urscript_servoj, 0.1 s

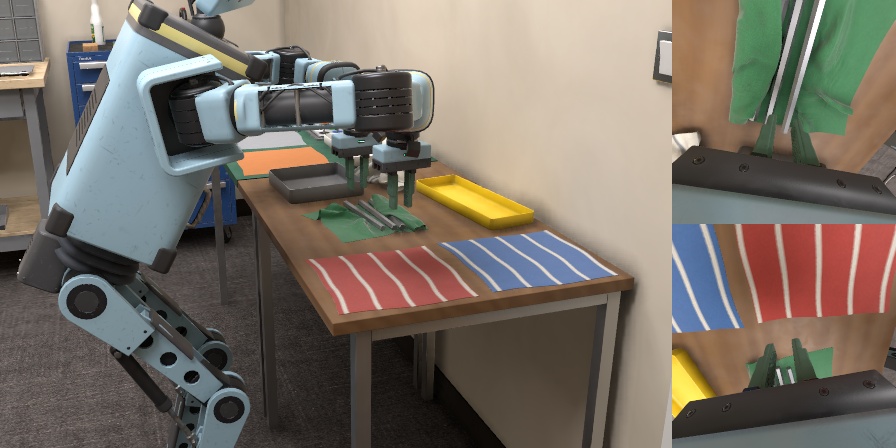R joints 129 43 -106 112 -86 79 -29, 472 -191 881, -1 0 -100, -99 -11 1, 23. L joints 116 24 -95 105 -94 85 -3, 464 66 849, 0 0 -100, -99 -12 0, 22. Torso joints 376. Base. Camera -106 -1612 1381, 28 90 -34, 95 -30 -1
servoj([2.2593, 0.7531, -1.8480, 1.9521, -1.4972, 1.3821, -0.5075]) # right
rq_move(201) # right
servoj([2.0219, 0.4272, -1.6499, 1.8253, -1.6474, 1.4833, -0.0473]) # left
rq_move(204) # left
set_torso([0.376])
set_base([0.000, 0.000, 0.0000])

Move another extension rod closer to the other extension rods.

servoj([2.2577, 0.7531, -1.8487, 1.9519, -1.4981, 1.3806, -0.5077]) # right
servoj([2.0150, 0.3334, -1.6709, 1.7683, -1.6548, 1.4619, -0.0076]) # left
set_base([0.000, 0.000, -0.0001])
